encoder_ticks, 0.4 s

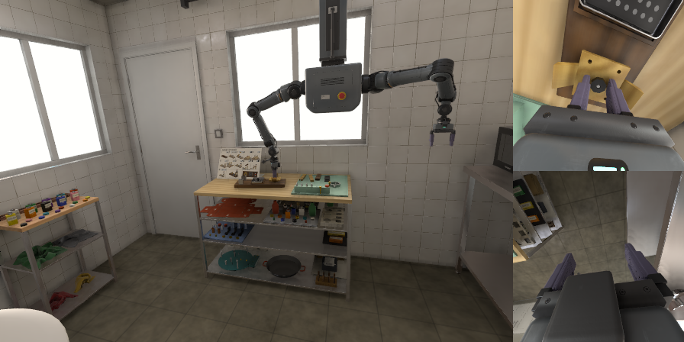R joints 78 126 -107 110 -63 -2 72, 100 -639 338, 0 0 -100, 0 -100 0, 94. L joints 19 74 -88 96 -23 -21 26, 178 460 74, 0 0 -100, 95 31 0, 32. Torso joints 765. Base. Camera -1780 -101 655, 91 33 -25, 33 -94 -7
2932,3480,836,3294,1337,2026,2868,94,2270,2891,1045,3141,1788,1812,2344,32,765,0,0,2048

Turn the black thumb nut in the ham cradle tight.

2932,3480,835,3294,1337,2026,2868,94,2199,2890,1133,3139,1771,1809,2910,32,765,0,0,2048
